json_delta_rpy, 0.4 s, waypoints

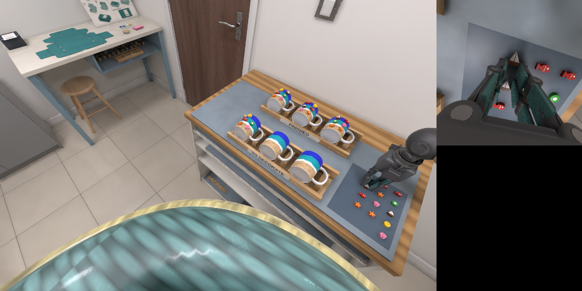R 660 -296 828, 0 0 -100, -23 -97 0, 19. Base. Camera 114 37 1439, 52 31 -80, 52 -86 0

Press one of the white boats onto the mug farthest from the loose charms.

{"arm": {"position": {"x": 0.2, "y": 10.4, "z": 30.2}, "rotation": {"roll": 0.1, "pitch": -0.1, "yaw": -0.1}, "grip": 0.00}, "base": {"forward": -0.1, "left": 0.0, "turn_left": 0.0}}
